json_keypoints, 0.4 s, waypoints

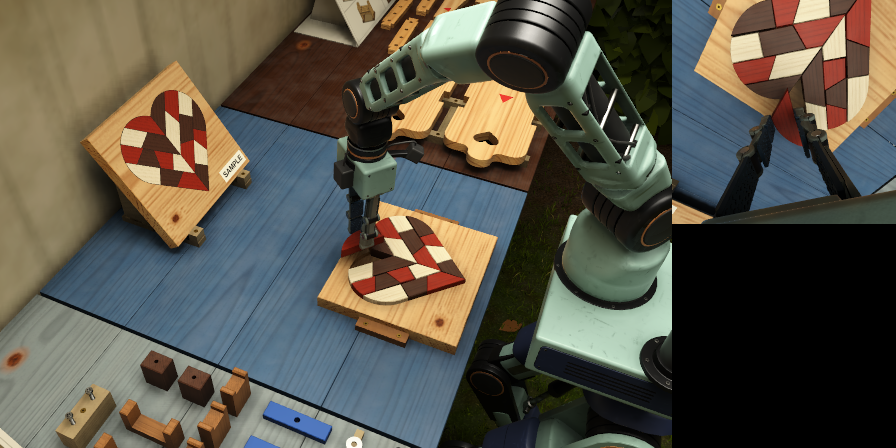R 426 -1 888, 2 0 -100, -77 63 -1, 31. Base. Camera 138 769 1735, 28 -64 -71, -91 -41 1
{"arm": {"points": [424.1, -0.8, 1008.3, 445.4, -16.6, 888.6, 406.3, 15.5, 888.1]}, "base": [0.0, 0.0, 0.000]}

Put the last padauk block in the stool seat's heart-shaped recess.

{"arm": {"points": [411.4, 6.8, 999.3, 427.8, -8.4, 879.3, 395.8, 22.9, 879.3]}, "base": [-0.1, 0.1, 0.000]}
